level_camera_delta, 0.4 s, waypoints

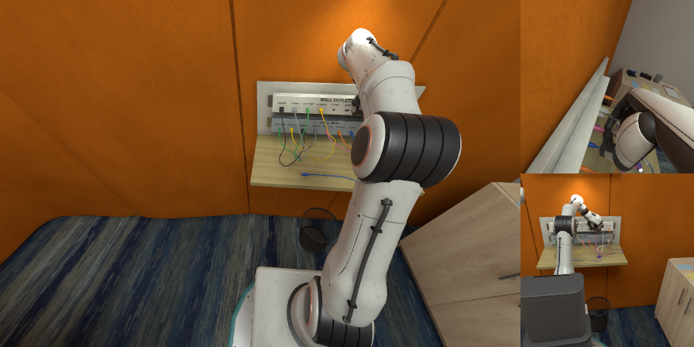R 425 376 663, 5 96 28, 98 0 -18, 0, tips 23 57 155, 26 77 157, 10 63 91, -14 60 81, -31 59 74. Base. Camera 1418, 0 74 67, 100 0 0

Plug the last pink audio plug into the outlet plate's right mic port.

R501498511499500500500t504519489i504482489m500501498r500501499l501500500 B500500500
